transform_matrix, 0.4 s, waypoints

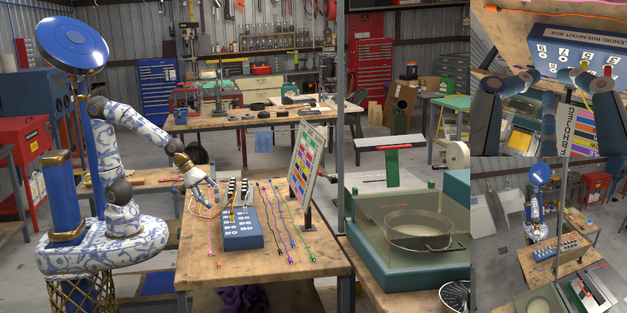R 423 -112 1068, 49 -25 -84, 46 89 1, 26, tips 0 -20 147, 18 10 147, -19 11 147. Base. Camera 471 -1662 1685, 3 96 -27, 100 -6 -7
matrix: -0.741 0.462 0.487 0.423 0.392 0.887 -0.245 -0.112 -0.545 0.009 -0.838 1.068; gripper: 0.026; thumb: 0.000 -0.020 0.147; index: 0.018 0.010 0.147; middle: -0.019 0.011 0.147
base: 0.000 0.000 0.000

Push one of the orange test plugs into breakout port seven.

matrix: -0.902 0.155 0.402 0.416 -0.056 0.883 -0.465 -0.162 -0.427 -0.443 -0.788 1.040
